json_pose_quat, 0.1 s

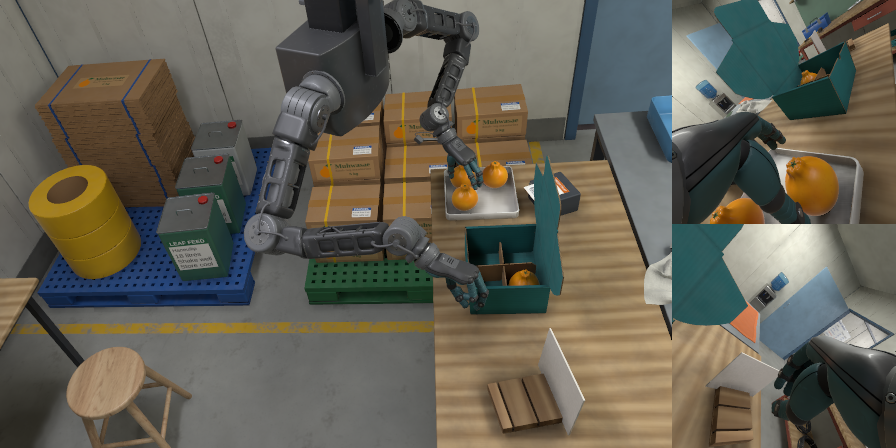R 557 -434 1128, 37 -20 -91, 92 17 34, 14, tips 15 32 124, 24 61 126, 7 61 125, -10 40 66. L 306 132 958, 18 -7 -98, -93 33 -19, 95, tips 15 8 124, 24 -102 125, 6 -102 125, -10 -40 66. Base. Camera 860 -1213 2227, -46 55 -69, 85 51 -15
{"right": {"position": [0.557, -0.434, 1.128], "rotation": [0.210, 0.641, 0.737, 0.047], "gripper": 0.014, "thumb": [0.015, 0.032, 0.124], "index": [0.024, 0.061, 0.126], "middle": [0.007, 0.061, 0.125], "ring": [-0.010, 0.040, 0.066]}, "left": {"position": [0.306, 0.132, 0.958], "rotation": [0.053, -0.574, 0.813, -0.080], "gripper": 0.095, "thumb": [0.015, 0.008, 0.124], "index": [0.024, -0.102, 0.125], "middle": [0.006, -0.102, 0.125], "ring": [-0.010, -0.040, 0.066]}, "base": [0.000, 0.000, 0.000]}

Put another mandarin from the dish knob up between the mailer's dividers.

{"right": {"index": [0.024, 0.062, 0.126], "ring": [-0.010, 0.040, 0.065]}, "left": {"position": [0.308, 0.124, 0.929], "rotation": [0.052, -0.574, 0.813, -0.079], "gripper": 0.096, "thumb": [0.015, 0.009, 0.124], "index": [0.024, -0.103, 0.125], "middle": [0.006, -0.104, 0.125]}}
